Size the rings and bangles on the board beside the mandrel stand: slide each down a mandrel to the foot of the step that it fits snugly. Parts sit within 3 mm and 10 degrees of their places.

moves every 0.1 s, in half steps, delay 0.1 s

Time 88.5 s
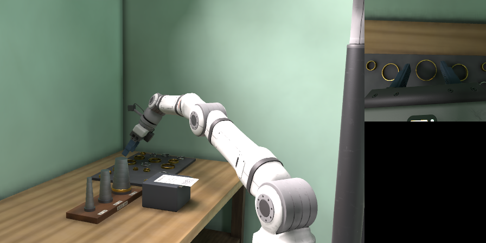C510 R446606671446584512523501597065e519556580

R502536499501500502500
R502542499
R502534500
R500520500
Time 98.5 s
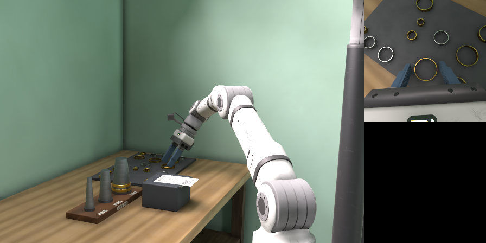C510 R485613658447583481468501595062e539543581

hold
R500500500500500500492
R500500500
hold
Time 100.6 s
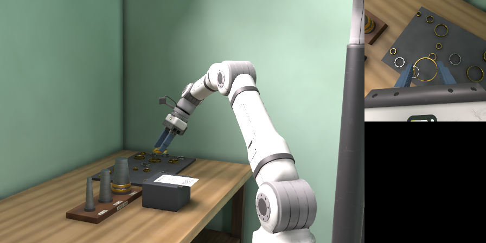C510 R477594640448584482468500595052e537522565

R460460409499498498500
R458466406499498496500
R458468406501498496500
R458472404
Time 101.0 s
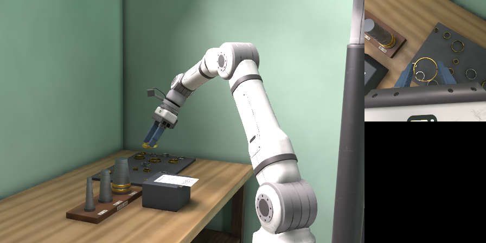C510 R469585620450585482467501594052e536510550

R458476404500500498500
R457482404501500496500
R457486404
R458494404500498498500
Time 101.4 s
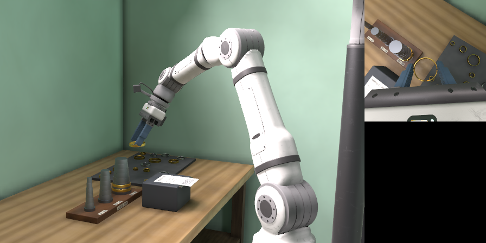C510 R460580600452586483467500594052e536502535

R463498411
R471500430
R480502452
R489502477
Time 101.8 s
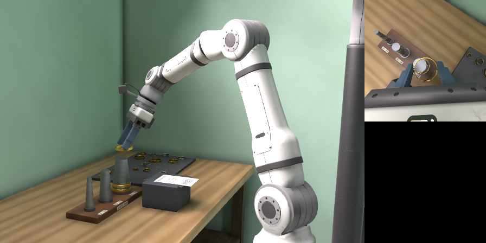C510 R453580582453587483466500594052e537498524

R496500493499500498500
hold
R500500500500500500500
hold
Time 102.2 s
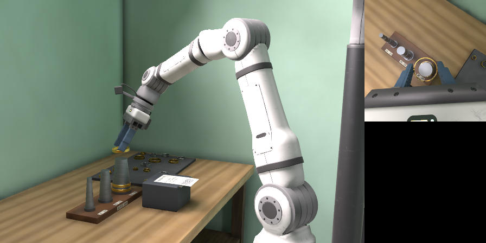C510 R451580579454587482466501594052e536498523

hold
R502512500
R502528499
R502548499
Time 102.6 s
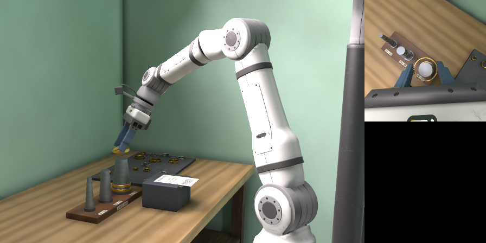C510 R452581579454587483466501594052e537498523

R502558500
R500560500
R500554500
R500542498
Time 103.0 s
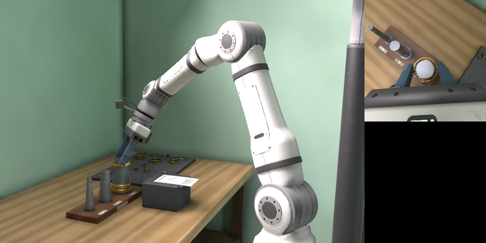C510 R452592579454587482466501594052e534499526

R500532498
R500520500
R500514500
R502510500500500502500
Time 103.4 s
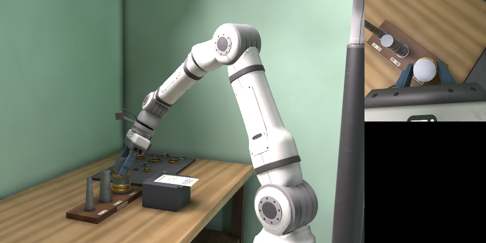C510 R452599579454587482466501594052e532501529

R504508501499500504500
R502508500498500508500
R502510500496500507500
R500510500497500505500
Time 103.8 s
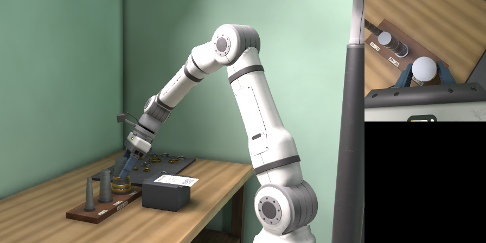C510 R452601579451585482466500594052e532501530

R500510500499500506500
R500506500
hold
hold
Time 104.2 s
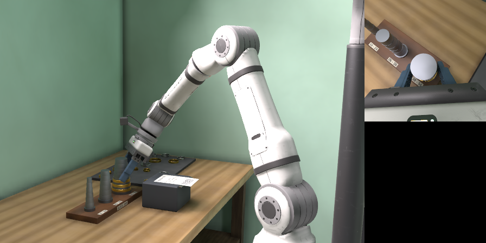C510 R452603579447583481466500594052e532502531

R500500500500500500510
R500500500500500500507
hold
hold
R500488500
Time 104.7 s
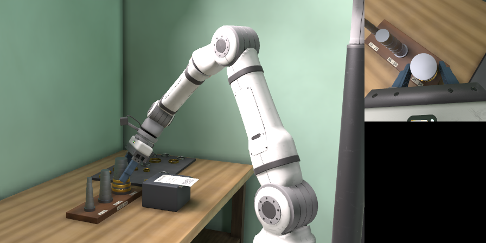C510 R452603579448583481466501594059e532502531

R500468500
R502440500
R502414500
R504410519
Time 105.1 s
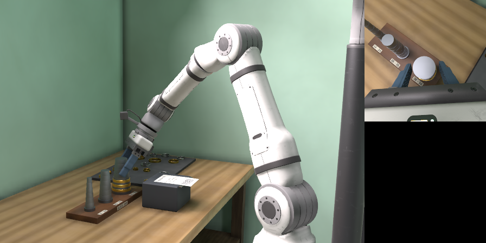C510 R452597579448583481466501594059e534500528

R511426552
R518458584498502500500
R522484601498506500500
R522504608500512500500
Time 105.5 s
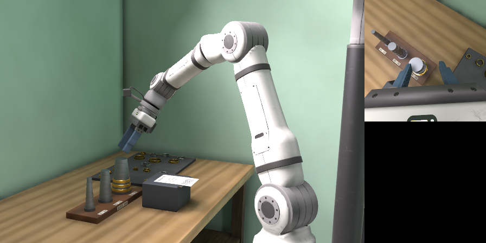C510 R454582588448583481467501594059e536500529

R522512610502516500500
R522518608502518500500
R522520608500520500500
R520524607500522500500
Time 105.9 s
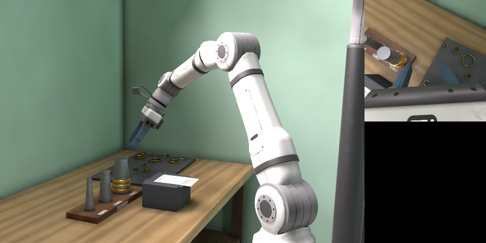C510 R458584611446583486476501597059e534506542

R520526607502522500500
R523528606502522500500
R523528606502522500500
R521530605500522500500
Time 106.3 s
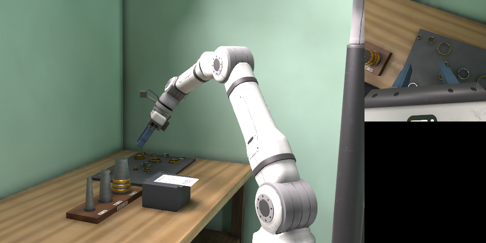C510 R462589633445583494491501600059e533515556

R521532605500524500500
R521534605502522500500
R521536603502520500500
R520538601502520500500
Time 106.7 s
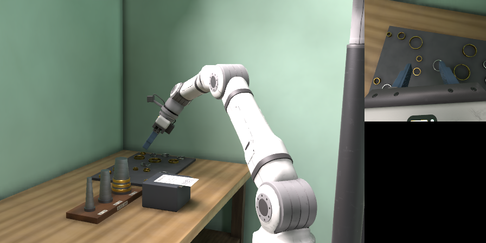C510 R466596656445583503507501600059e532528569

R520540599502518500500
R518534584502514500500
R512528564500510500500
R506516538
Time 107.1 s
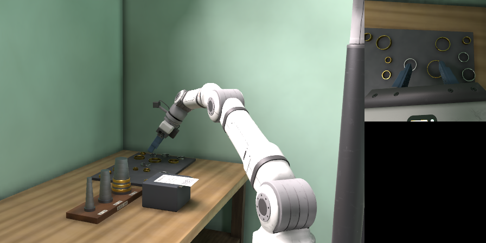C510 R470604676446583510519501598059e532548582

hold
hold
R500496500
hold
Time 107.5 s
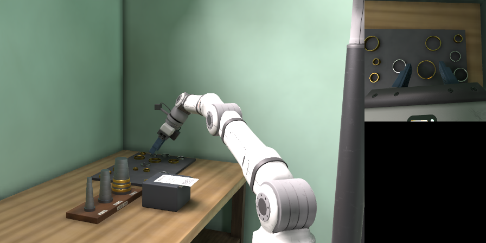C510 R471606680446583511521501598059e532557586

hold
R500520500
R500538500
R500544500
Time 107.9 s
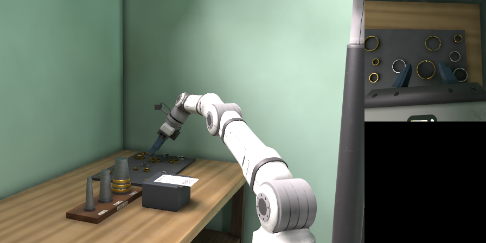C510 R471607681446583511521501598059e532557586

R500534500
R500520500
hold
R500500500
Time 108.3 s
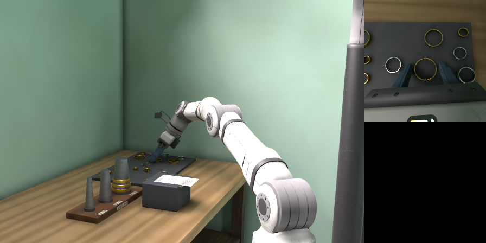C510 R471614681446583511521501598059e532558586

R500500500500500500492
hold
R500500498500500500492
R500498498500500500492
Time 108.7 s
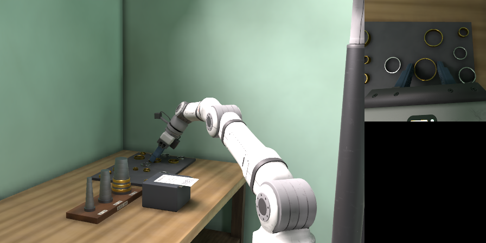C510 R471615681446583511521501598051e532558586

hold
hold
R502500500500500500492
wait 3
R497480493
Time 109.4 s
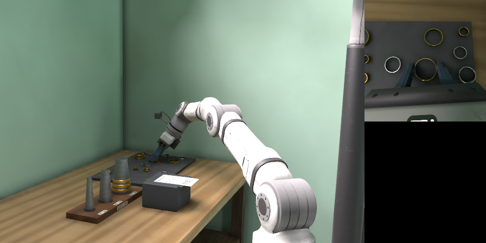C510 R471615681446583511521501598049e532558586

R495458485
R491436461502498500500
R488432438500496500500
R484430416498492500500
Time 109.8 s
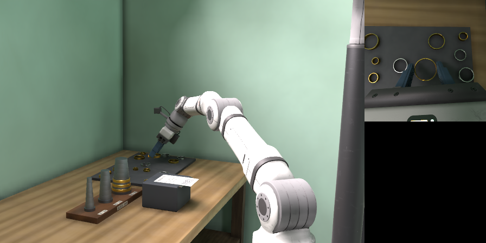C510 R470609679446583511521501598049e532550583

R482440408499486498500
R479448403499482498500
R478454399499482498500
R479458397499482496500
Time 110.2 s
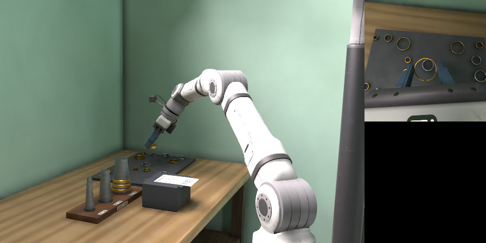C510 R467594659445583507513500599049e532529569

R477462394499480496500
R477466394499478496500
R477470394499478498500
R477474394499478498500
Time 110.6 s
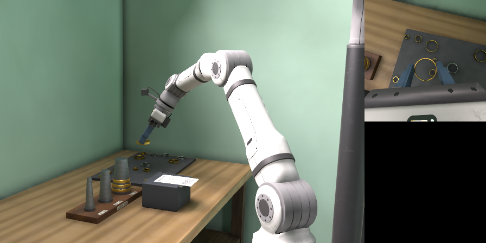C510 R462586637447585499499500600049e533515555

R477478394499478498500
R478480392499478496500
R478484390499480496500
R478488390499482498500
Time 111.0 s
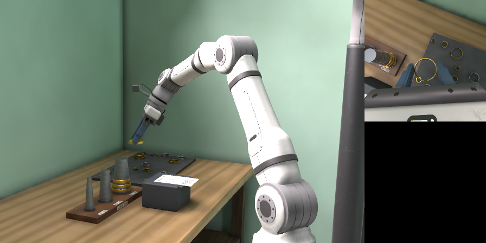C510 R458582614449586491484500599049e534506542

R478492392500482498500
R477494394500482498500
R478498399500486498500
R483502420499490498500
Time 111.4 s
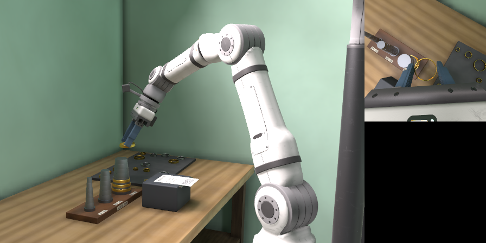C510 R454580592452587485471500596049e535500529

R490502446498494500500
R494502474
R498500491500498500500
hold
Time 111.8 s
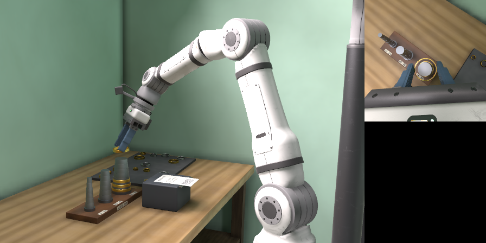C510 R452580579454587483466501594049e537498523

hold
R502518499
R502536499
R502554499
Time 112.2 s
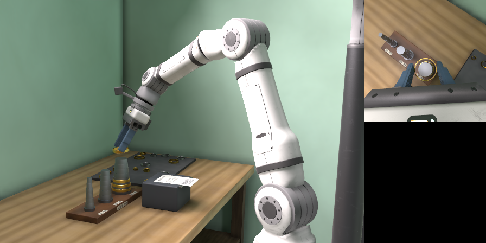C510 R452581579454587483466501594049e536498523

R502562500
R500554500
R500540500
R500524498
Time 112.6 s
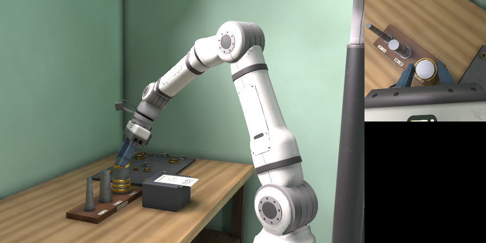C510 R452593579454587482466501594049e534499527

R500516500
R502510500500500502500
R504508501499500506500
R502508500498500508500
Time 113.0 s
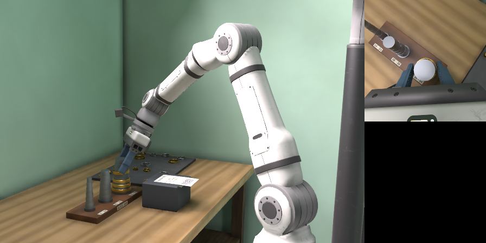C510 R452597579454587482466501594049e533500528

R502508500496500507500
R500510500497500505500
R500510500499500506500
hold
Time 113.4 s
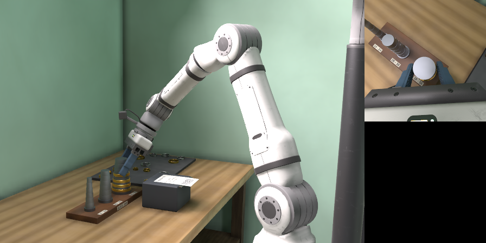C510 R452599579449584480466501594049e533501529

hold
hold
R500500500500500500510
R500500500500500500507
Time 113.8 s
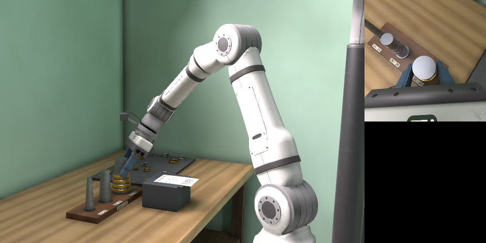C510 R452600579448583480466501594049e533501530

hold
hold
R500496500
R500480500
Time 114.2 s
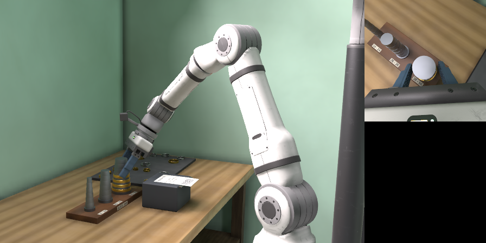C510 R452600579448583480466501594056e533501530

R502458500
R501428502
R499410512
R494430546
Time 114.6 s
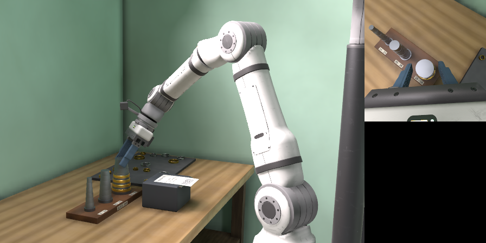C510 R452589579448583480466501594056e535499527

R487464581
R484498605
R484516607
R484528605
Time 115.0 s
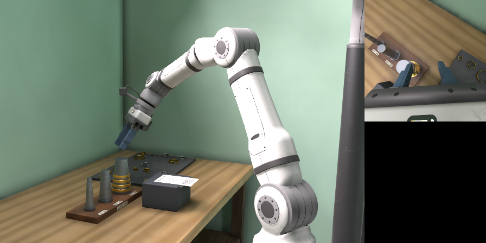C510 R449583596448583480466501594056e533503534

R484534605
R484538603
R485542601
R485546601
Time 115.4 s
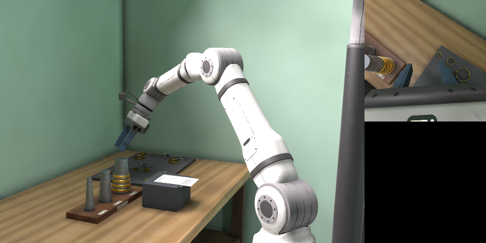C510 R446590618448583480465501594056e525515551

R485550599
R486552595
R486550587
R489540567
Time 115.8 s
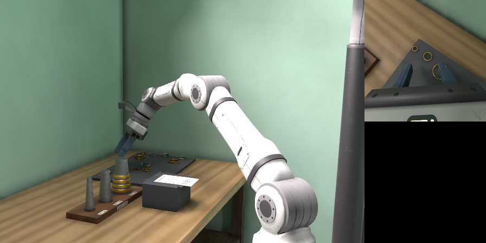C510 R443599636448583480465501594056e519535568

R494530546
R495514521
hold
hold
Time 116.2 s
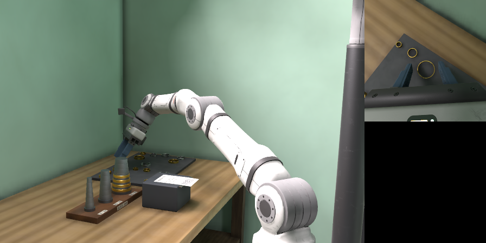C510 R441606646448583480466501594056e517551577

hold
hold
hold
R500518500
R500536500
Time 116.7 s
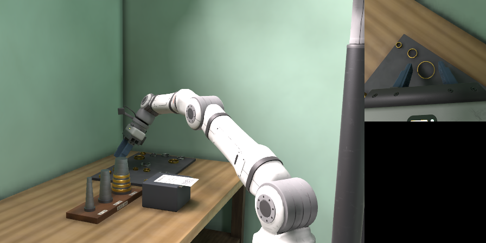C510 R441606646448583480466501594056e517551576

R500544500
R500536500
R502520500
hold
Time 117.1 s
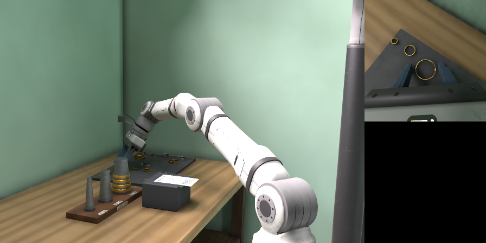C510 R440613646448583480466501594056e516552577

hold
R500500500500500500492
hold
hold
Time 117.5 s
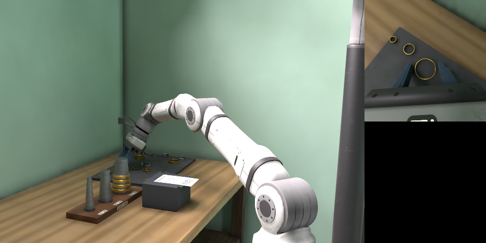C510 R441614646448583480466501594056e516552577

R500498498500500500492
hold
hold
hold
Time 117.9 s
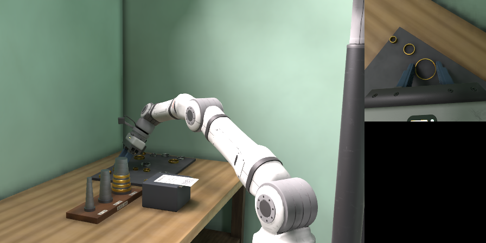C510 R441614646448583480466501594046e516552577

R500500500500500500492
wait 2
R500482498
R502462492
R504438474
R506428456
R510424439500500498500
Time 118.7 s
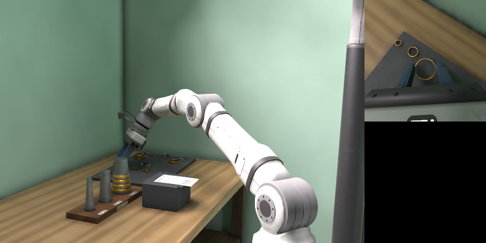C510 R441608644448583480466501594046e517547575

R513430427
R513438419501500496500
R512444414
R512450411501498496500
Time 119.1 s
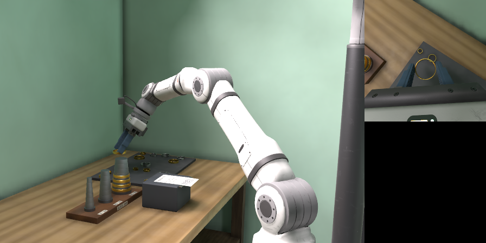C510 R443595632448583481466500594046e521527562

R515456409499500494500
R514462405
R514468403501500496500
R517474401501498496500
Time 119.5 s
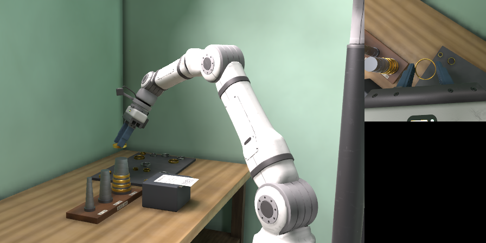C510 R446584610451585482466501594046e526512547

R515480401501498496500
R514488405501500496500
R514496411
R510500430
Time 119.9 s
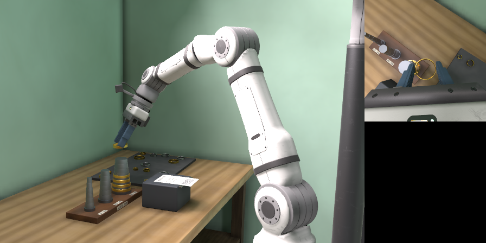C510 R450580590453587483466500594046e533501531

R507502452
R503502476499500498500
R502500492
hold
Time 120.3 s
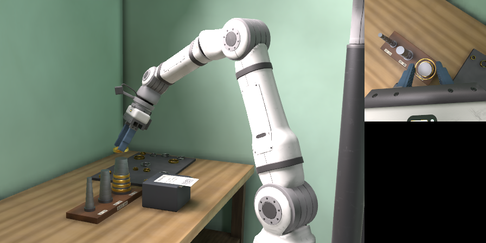C510 R452580579454587483466501594046e537498523

hold
R502512499
R502528499
R502542499
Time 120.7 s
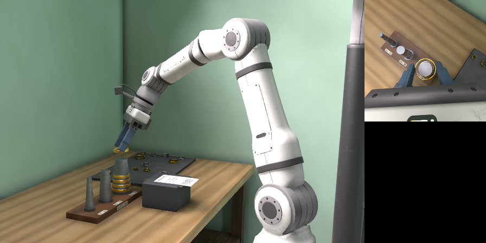C510 R452581579454587483466501594046e536498523

R500546500
R500542500
R500532500
R500520498
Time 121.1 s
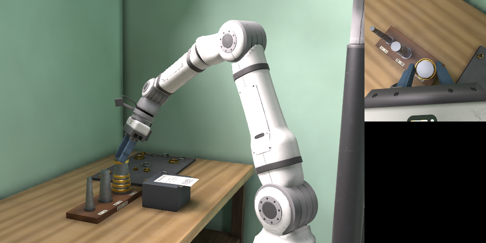C510 R452590579454587482466501594046e534499526

R500512500
R502510500499500504500
R504510501499500506500
R502508500498500508500
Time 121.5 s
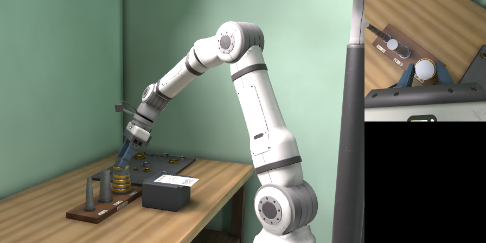C510 R452593579454587482466501594046e534499527

R502510500498500508500
R500510500496500507500
R500510500497500505500
hold
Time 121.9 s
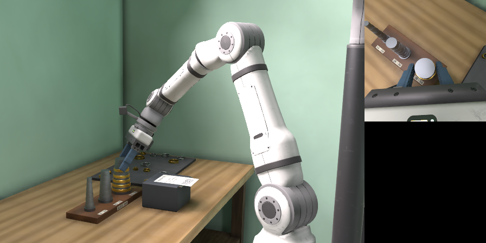C510 R452595579449584481466501594046e534500528

R500502500
hold
hold
R500500500500500500510
R500500500500500500507
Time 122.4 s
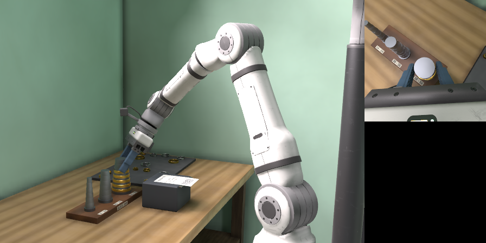C510 R452596579448583480466501594046e534500528

hold
hold
R500490500
R500472500
